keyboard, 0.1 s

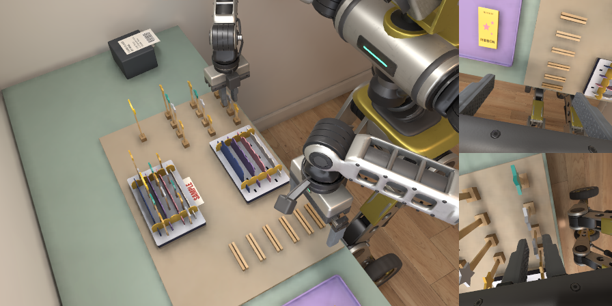R -49 851 820, 0 100 0, 88 0 47, 20. L 116 698 374, 0 100 0, -46 0 89, 110. Base. Camera 920, -4 80 60, 100 6 0

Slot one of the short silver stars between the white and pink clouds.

R> x20
